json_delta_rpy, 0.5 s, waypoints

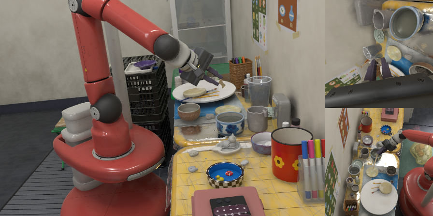R 397 252 669, 19 75 -64, -21 -60 -77, 15. Camera 1093 -564 1010, -72 59 -37, 66 74 -12

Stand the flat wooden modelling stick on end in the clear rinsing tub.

{"arm": {"position": {"x": 3.9, "y": 46.7, "z": 37.8}, "rotation": {"roll": -10.4, "pitch": -22.3, "yaw": 21.1}, "grip": 0.00}}
